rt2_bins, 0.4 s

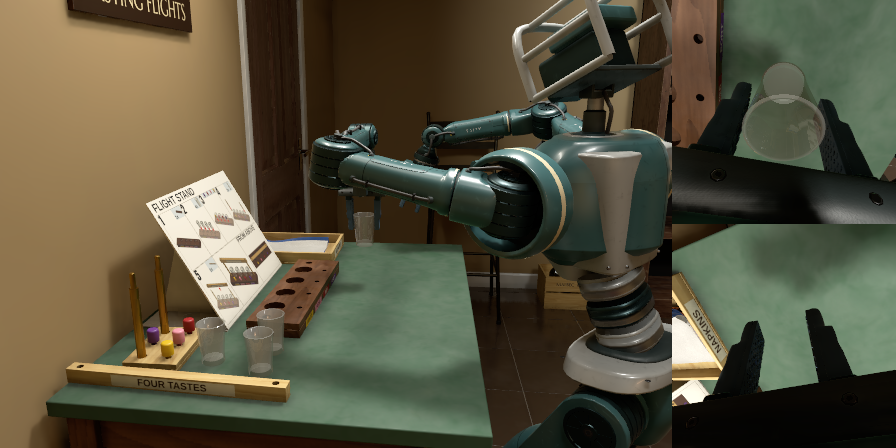R 623 -160 137, 24 18 -95, -78 -54 -30, 35. L 506 127 154, -1 -1 -100, -80 -60 1, 51. Base. Camera -460 1009 488, 75 -62 -25, -64 -77 -3

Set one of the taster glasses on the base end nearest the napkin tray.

0 128 128 128 128 128 128 174 177 160 119 127 127 134 140 128 128 128
